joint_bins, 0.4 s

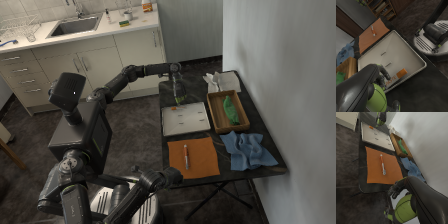R joints 79 70 -68 116 97 -65 -10, 429 -226 119, 0 0 -100, 58 81 0, 28, tips 15 25 125, 24 68 126, 6 68 125, -10 40 66, -21 39 59. L joints 81 66 -79 70 112 -87 -81, 469 433 43, -2 18 -98, -9 98 18, 36, tips 15 -12 112, 15 -82 113, 7 -44 74, -10 -40 66, -21 -39 59. Torso joints 257. Base. Camera 546 -771 1029, -10 74 -66, 99 0 -15

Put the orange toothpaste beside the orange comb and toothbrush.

128 128 128 128 128 128 128 75 128 128 128 128 128 128 128 128 128 128 128 128 128 128 128 122 130 128 131 128 134 127 95 128 128 128 128 128 128 128 128 128 128 128 128 128 128 128 128 128 128 128
